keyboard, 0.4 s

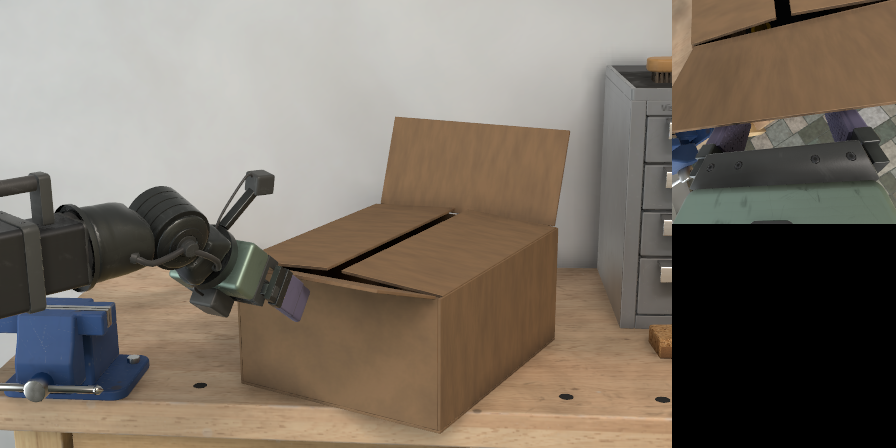R -95 384 1145, 43 61 66, 84 0 -55, 94. Camera 569, -1 26 97, 100 2 0

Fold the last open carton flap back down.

> d8 r32 w14 i10 l7
